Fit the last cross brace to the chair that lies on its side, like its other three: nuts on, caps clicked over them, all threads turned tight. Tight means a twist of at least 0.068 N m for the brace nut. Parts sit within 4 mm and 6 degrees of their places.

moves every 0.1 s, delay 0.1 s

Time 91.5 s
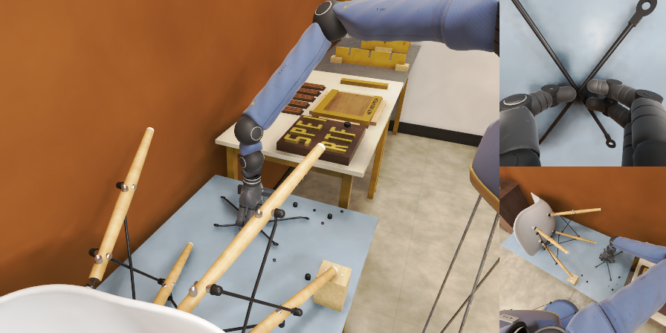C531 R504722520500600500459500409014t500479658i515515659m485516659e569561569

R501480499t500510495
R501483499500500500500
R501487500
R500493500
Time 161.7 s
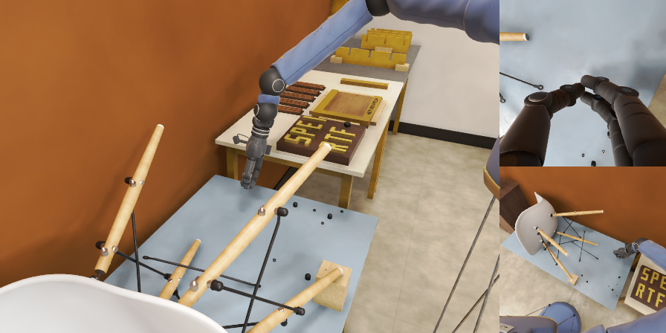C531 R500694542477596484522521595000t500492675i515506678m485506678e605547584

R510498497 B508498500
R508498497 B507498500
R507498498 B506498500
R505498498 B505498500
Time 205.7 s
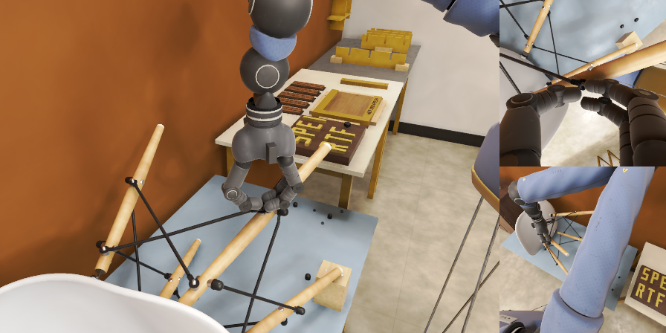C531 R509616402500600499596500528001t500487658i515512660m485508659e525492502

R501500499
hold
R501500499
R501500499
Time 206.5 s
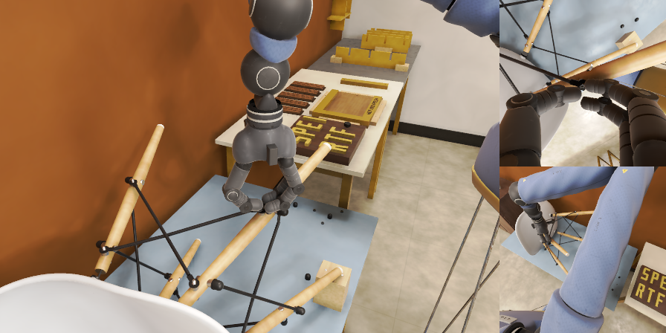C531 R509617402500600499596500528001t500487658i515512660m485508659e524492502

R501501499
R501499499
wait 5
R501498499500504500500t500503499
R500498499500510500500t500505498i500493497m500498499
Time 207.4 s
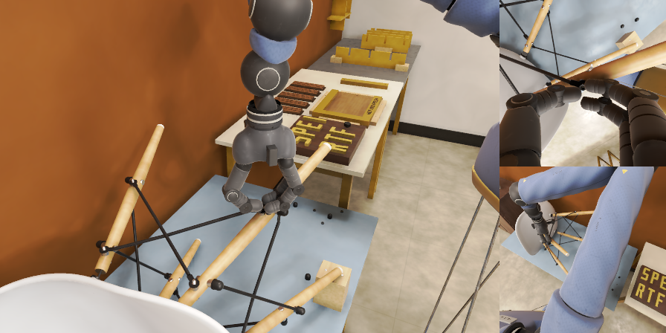C531 R509617402500600499596500527001t500487658i515512660m485508659e524493502

R499499498501526500500
R498499499501541500500t500506497m500498499e497509501
R498499499500549500500i500492496
R498499500500550500500m500499500e498511504
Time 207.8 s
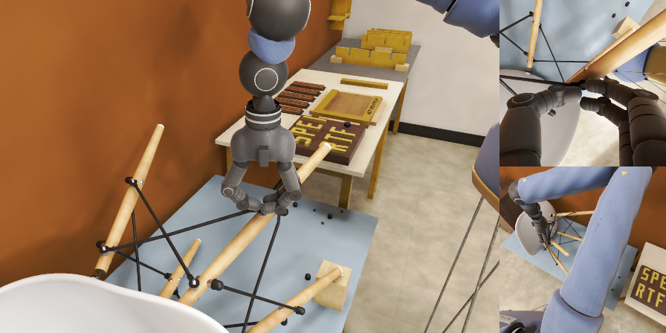C531 R508617402500600500599500484000t500487659i515512661m485506658e523495503

R499499500500550500500
R499499500501550500500e498509504
R499499501500551500500
R500499501500551500500e500508506
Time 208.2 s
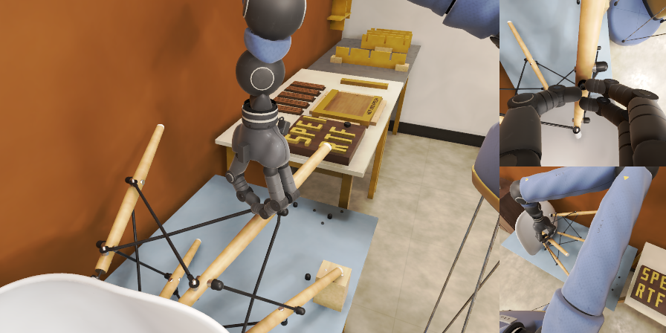C531 R507617403500600500562500422000t500487659i515512661m485505658e523499505

R500499502500551500500
R501499502501551500500
R501499501501540500500t500503498i500496498e499507504
R501499500500522500500t500500499i500499500e502496501
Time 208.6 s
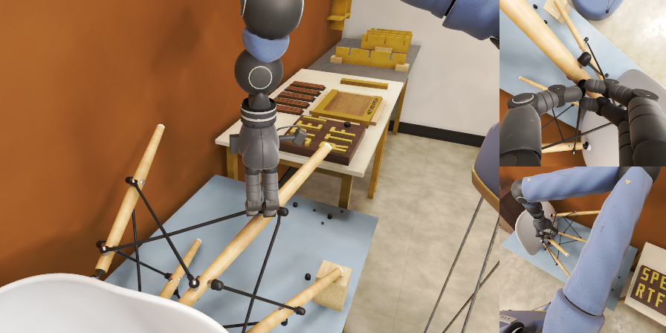C531 R507617404500600500495500400000t500487659i515512661m485505658e522502506

R501499499500507500500t500498500i500502500m500502500
Rt500497500i500503500m500503500
Rt500496500i500504500m500504500
Rt500498500i500502500m500506501
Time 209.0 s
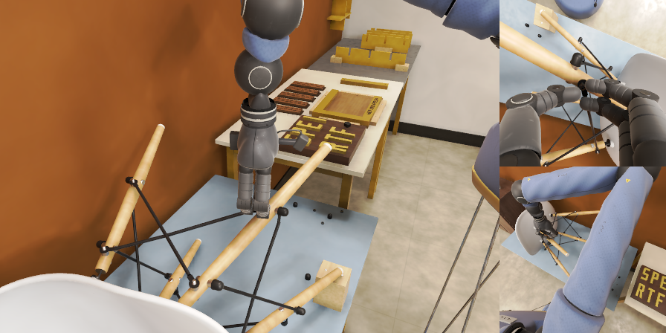C531 R507617404500600500483500401003t500485659i515514661m485507658e523500506

Rm500506502
R502499498500489500500
R502499497499470500500m500503501e502495500
R502499496499456499500
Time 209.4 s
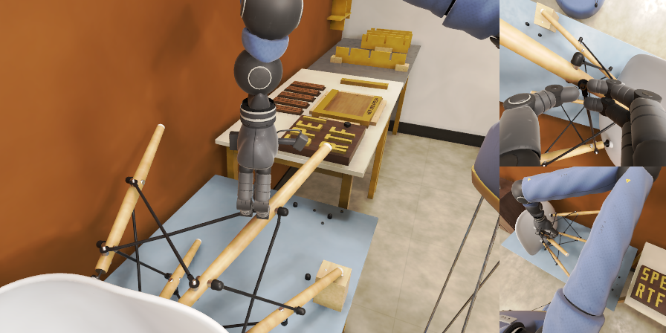C531 R507617404500600500495500400008t500483659i515515661m485513659e523499506

R503498497499452499500
R504499498499451499500e501495497
R503499499500450499500e501492495
R503499498500451499500
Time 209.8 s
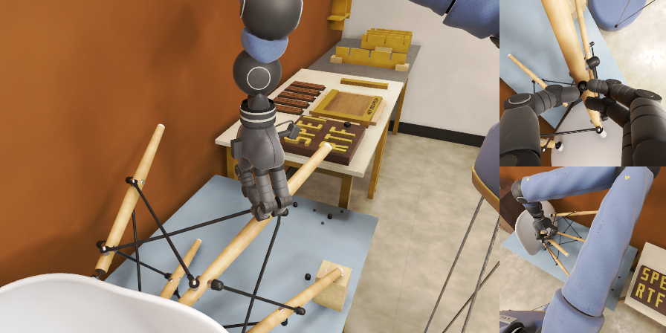C531 R507617403502600499561498420009t500483659i515515661m485514660e524495504

R504499498500451498500e500491492
R503498500501450498500e500488490
R502498500501451499500
R502499500501450499500e501489489
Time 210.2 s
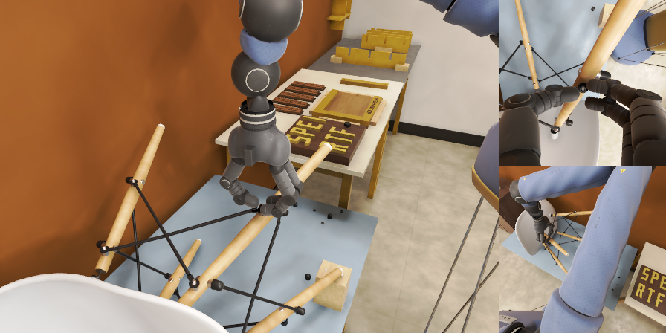C531 R508617403504600503598496480009t500483659i515515661m485514660e524491499

R502499500501449499500
R502498501502448500500
R501498500502448500500e502487489
R500499500502448500500
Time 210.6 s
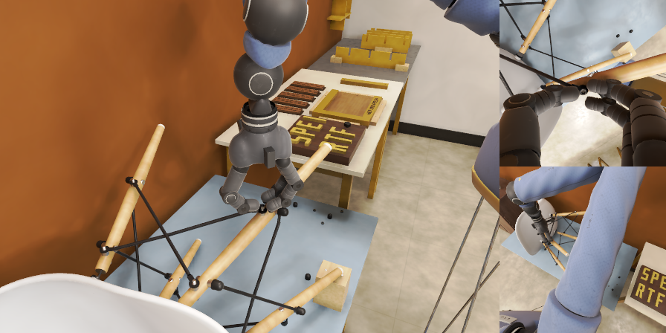C531 R508617404501600507586495551009t500483659i515515661m485514660e524485494

R500499500501448500500e504487493
R500498499501448501500
R500498499501449501500
R500498497501449501500e505492501
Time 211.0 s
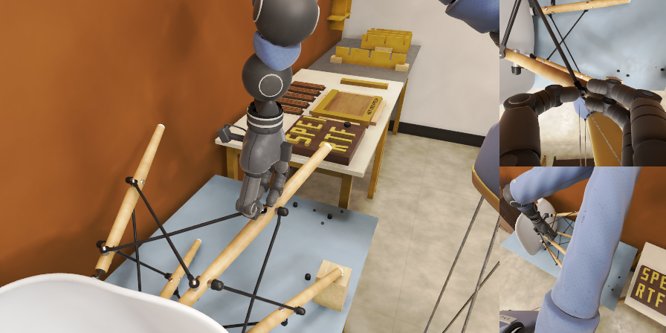C531 R508617404495600508527493596009t500483659i515515661m485514660e526480492

R500499498501450502500
R501499497501450502500
R501498497500451502500e506496511
R502498497500450502500
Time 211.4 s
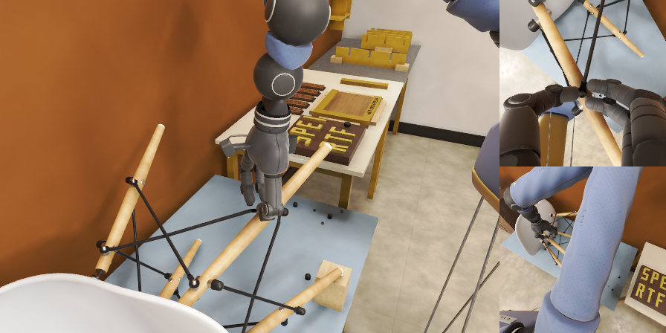C531 R507617403488599504456491589009t500483659i515515661m485514660e529477493

R502498497500452502500
R503499497500452501500e506502519
R503499497499463501500
R502498498499482501500
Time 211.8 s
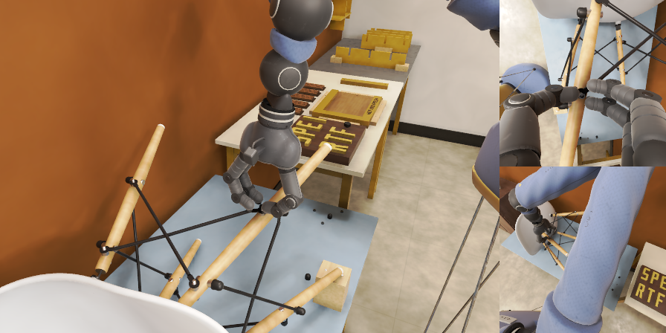C531 R508617402487599495409490541009t500483659i515515661m485514660e531476499

hold
R501499498500500500500
hold
R501499499500497500500t500506499i500494499m500495500
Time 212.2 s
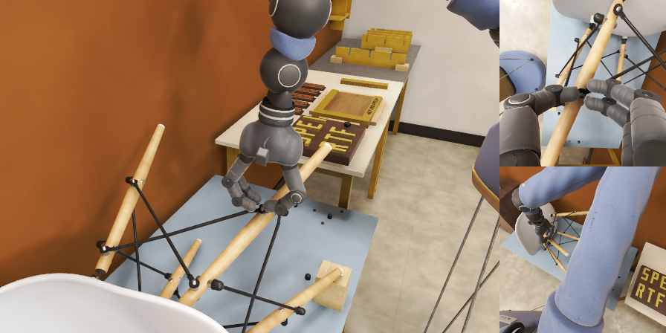C531 R508617402486599493406489532009t500483659i515515661m485514660e531476500

R502498500500493500500
R502499500500493500500t500505500i500494500
R502499499500498500500t500500499i500498500m500499500
R500499499500511500500t500502498i500499499m500497498e496508501
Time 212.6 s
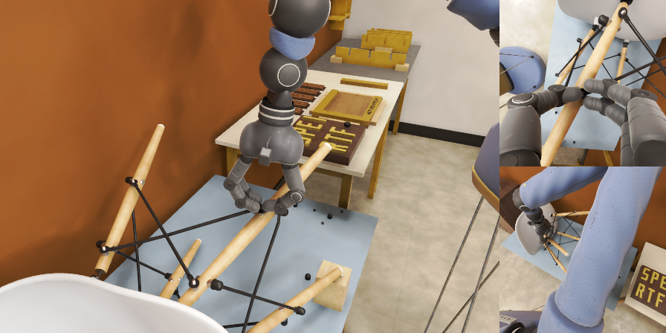C531 R508616402487599492404490525001t500487659i515509660m485512661e532476501

R499499500501529500500t500505496i500498498m500495497
R499499500501542500500t500507495i500496497m500494496
R499500500501547500500t500507496i500497498
R499499501500548500500i500497499m500493497
